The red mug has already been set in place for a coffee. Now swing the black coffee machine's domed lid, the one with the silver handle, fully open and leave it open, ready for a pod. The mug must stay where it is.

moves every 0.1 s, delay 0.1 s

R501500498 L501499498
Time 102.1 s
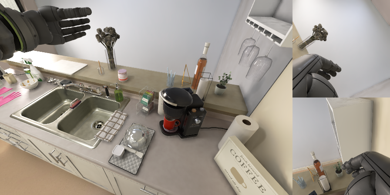C539 R594496322446568551575511565081t513490603i518589604m503590605r489590602l476588586e538485250 L466510336588491546544481412081t513510603i518411604m503411605r489410602l476412586e383558281

L502503499501501501500
L503508501503502503500
L506520504506503508500
L508532507509505513500
L512547510513508519500
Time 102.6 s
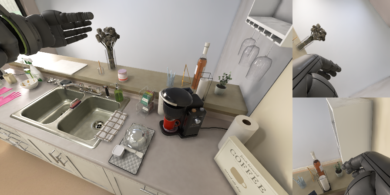C539 R594496322446568550575511565081t513490603i518589604m503590605r489590602l476588586e538485250 L467514337590494544543487411081t513510603i518411604m503411605r489410602l476412586e381560278

L515559513517511523500
L518567515519513527500
L519571516520513528500
L520573517520513529500
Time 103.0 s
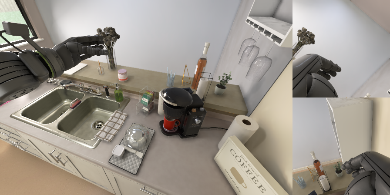C539 R594496322446568550575511565081t513490603i518589604m503590605r489590602l476588586e538485250 L472534342594511533531515406081t513510603i518411604m503411605r489410602l476412586e379566273

L521573517520513529500e505516506
L522572517521513529500
L523572516521513529500
L524572516521513529500
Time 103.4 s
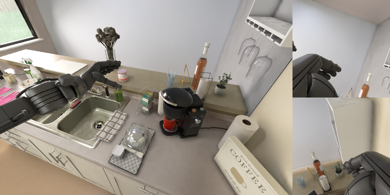C539 R594496322446568550575511565081t513490603i518589604m503590605r489590602l476588586e538485250 L479559348591535524507544410081t513510603i518411604m503411605r489410602l476412586e382572275

L525571517520513529500
L526570518520513529500
L527570519521513530500
L529569519521513530500
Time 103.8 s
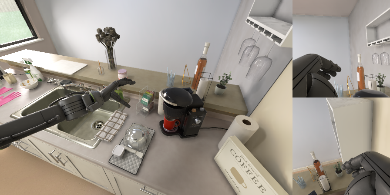C539 R594496322446568550575511565081t513490603i518589604m503590605r489590602l476588586e538485250 L487584354579558522477561424081t513510603i518411604m503410605r489410602l476412586e388575284

L531568520521513530500
L532561519519512527500
L531552518517511524500
L526538515513508519500
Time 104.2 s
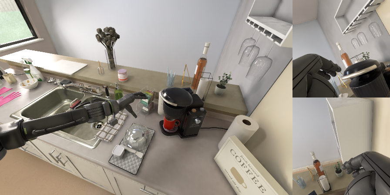C539 R594496322446568550575511565081t513490603i518589604m503590605r489590602l476588586e537485250 L496608362560575527446564445081t513510603i518411604m503411605r489410602l476412586e399576296

L520524511510505514500
L513512506506503508500
hold
hold
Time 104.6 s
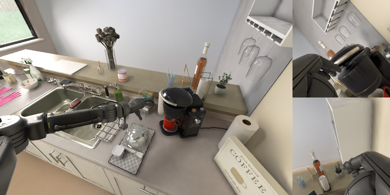C539 R594496322446568550575511565081t513490603i518589604m503590605r489590602l476588586e537485250 L502616366551580532433560456081t513510603i518411604m503410605r489410602l476412586e405575301

L500500499
hold
hold
hold
hold
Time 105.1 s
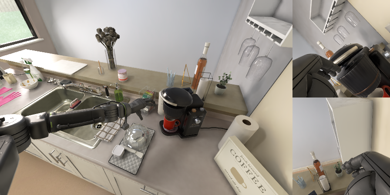C539 R594496322446568550575511565081t513490603i518589604m503590605r489590602l476588586e537485250 L502616366550580533433560457081t513510603i518411604m503410605r489410602l476412586e405575302

L500499498
hold
L501499498
L501499498
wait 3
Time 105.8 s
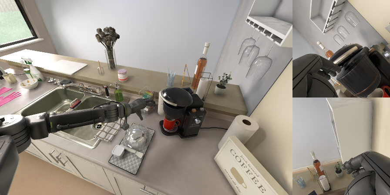C539 R594496322446568550575511565081t513490603i518589604m503590605r489590602l476588586e537485250 L503616366550580533433560457081t513510603i518411604m503410605r489410602l476412586e405576302

L503501500
L508505503
L516510507
L523514511501499499500
L527514514
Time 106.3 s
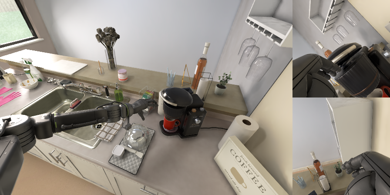C539 R594496322446568550575511565081t513490603i518589604m503590605r489590602l476588586e538485250 L507619368551580533433560457081t513510603i518411604m503410605r489410602l476412586e410578304

L527511514501499498500
L523501512501499499500
R500499498 L518492509
L512482505
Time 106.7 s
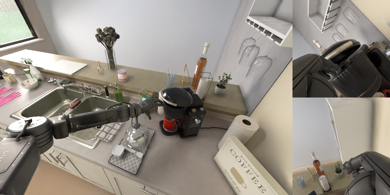C539 R594496322446568550575511565081t513490603i518589604m503590605r489590602l476588586e537485250 L515621372551579534434561456081t513510603i518411604m503410605r489410602l476412586e418582307

L508474502
L509464501500500501500
L514454502499500502500m500497499
L520447503498500504500
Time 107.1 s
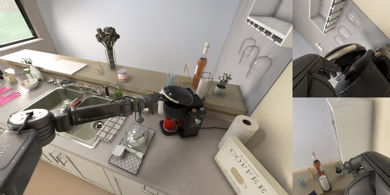C539 R594496322446568550575511565081t513490603i518589604m503590605r489590602l476588586e538485250 L518611374551579534434561456081t513510603i518411604m504412606r489410602l476412586e420573310

L527444503497500505500
L533445504496500506500m500496499
L538448504496500506500
L541455504497500505500
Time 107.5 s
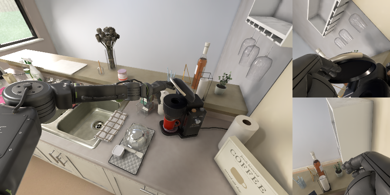C539 R594496322446568550575511565081t513490603i518589604m503590605r489590602l476588586e537485250 L528593375546584530430555454081t513510603i518411604m503411605r489410602l476412586e430550315

L541462505498500505500
L536472504m500497499
L530479503
L522487502500500501500
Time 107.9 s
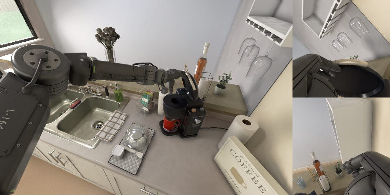C539 R594496322446568551575511565081t513490603i518589604m503590605r489590602l476588586e537485250 L540583377542586528428551453081t513510603i518411604m503410605r489410602l476412586e446534314

L517491502m500498500
L512494501
L509495500m500501501
L506497499i500497499
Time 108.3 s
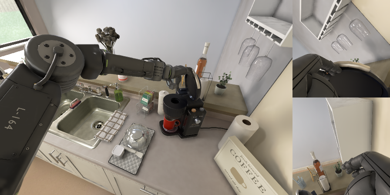C539 R594496322446568550575511565081t513490603i518589604m503590605r489590602l476588586e537485250 L545581378542586528428550453081t513510603i517413605m503408605r489410602l476412586e454530312

Li501497499m500502500
Li501495498m500501500
Li501493498
hold
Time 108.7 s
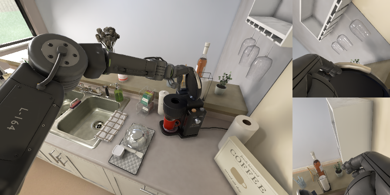C539 R594496322446568550575511565081t513490603i518589604m503590605r489590602l476588586e537485250 L546580378542586528428551453081t513510603i517415606m503410605r489410602l476412586e455530312

Li501492497
L498500497i502491497
L495500496i502490496
L487498492i502490496
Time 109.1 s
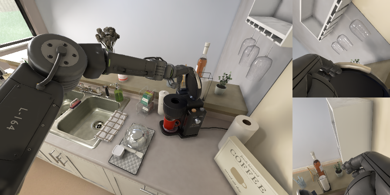C539 R594496322446568550575511565081t513490603i518589604m503590605r489590602l476588586e537485250 L545580378542586528428550452081t513511603i517413605m503410605r489410602l476412586e454530312

L477495487500500500500i502491496
L467492479
L459490473i499500500e451491493
L457489470i499503501e451489489
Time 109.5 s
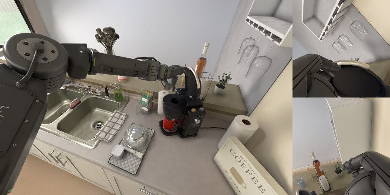C539 R594496322446567550575511565081t513490603i518589604m503590605r489590602l476588586e537485250 L536578373542586528428550452081t513510603i519408603m503410605r489410602l476412586e441529312

L461488471e456488487
L469490475e465491488
L479492481e476493490
L487496487e485495493
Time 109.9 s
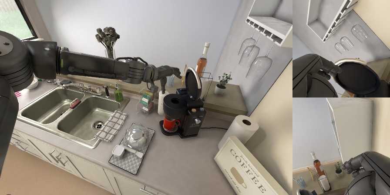C539 R594496322446568550575511565081t513490603i518589604m503590605r489590602l476588586e538485250 L525575365542586528428551453081t513510603i518414605m503410605r489410602l476412586e428527308

Le495497497
hold
hold
hold
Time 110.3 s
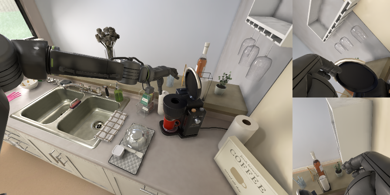C539 R594496322446568550575511565081t513490603i518589604m503590605r489590602l476588586e537485250 L524575363542586528428550452081t513510603i518414605m503410605r489410602l476412586e425526307

hold
hold
hold
hold
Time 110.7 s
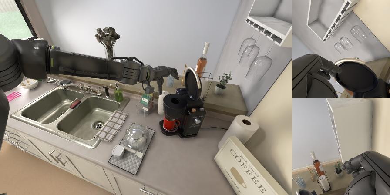C539 R594496322446568550575511565081t513490603i518589604m503590605r489590602l476588586e537485250 L524575363542586528428550452081t513510603i518414605m503410605r489410602l476412586e426526307

hold
hold
hold
hold
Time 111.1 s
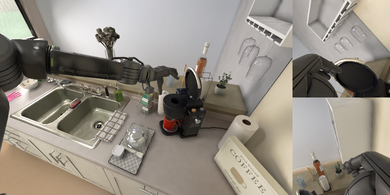C539 R594496322446568550575511565081t513490603i518589604m503590605r489590602l476588586e537485250 L524575363542586528428550452081t513510603i518414605m503410605r489410602l476412586e426526307

hold
hold
hold
hold
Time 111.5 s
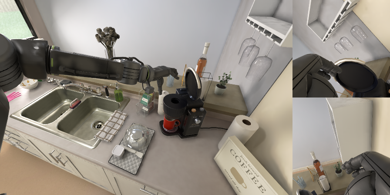C539 R594496322446568550575511565081t513490603i518589604m503590605r489590602l476588586e537485250 L524575363542586528428550452081t513510603i518414605m503410605r489410602l476412586e426526307

hold
hold
hold
hold
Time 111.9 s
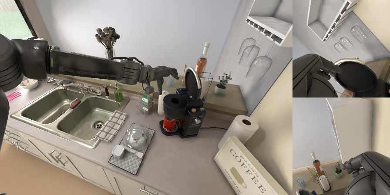C539 R594496322446568550575511565081t513490603i518589604m503590605r489590602l476588586e537485250 L524575363542586528428550452081t513510603i518414605m503410605r489410602l476412586e426526307

done
